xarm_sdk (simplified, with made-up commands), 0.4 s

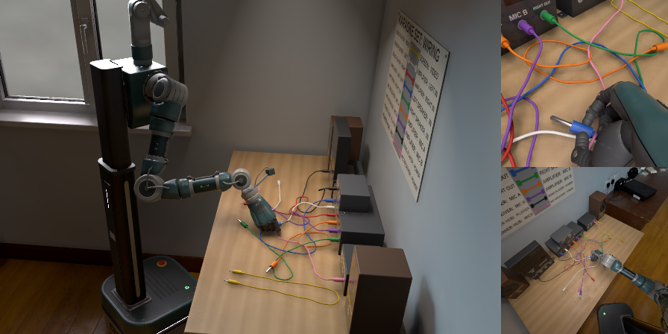R 230 -565 782, 53 -4 -85, -34 -92 -17, 1, tips 19 35 107, 19 59 108, 6 44 64, -10 41 57, -22 41 52. Base. Camera -792 -1572 1767, 59 66 -46, 76 -65 2
arm.set_servo_cartesian([230.0, -564.8, 782.1, -168.5, -30.0, -26.3])
arm.set_gripper_position(11)
arm.move_thumb(18.7, 35.0, 106.7)
arm.move_index(18.5, 58.5, 108.5)
arm.move_middle(6.4, 43.9, 64.1)
arm.move_ring(-9.6, 40.9, 57.0)
arm.move_little(-21.7, 41.2, 51.7)
base.move(0.0, 0.0, 0.0)

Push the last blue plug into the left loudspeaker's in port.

arm.set_servo_cartesian([237.7, -559.3, 804.7, -167.9, -29.7, -27.1])
arm.set_gripper_position(0)
arm.move_thumb(20.7, 56.0, 92.7)
arm.move_index(22.6, 37.8, 94.1)
arm.move_middle(6.4, 44.6, 63.3)
arm.move_ring(-10.6, 42.3, 55.7)
arm.move_little(-21.5, 41.8, 50.6)
base.move(-0.1, -0.1, 0.0)
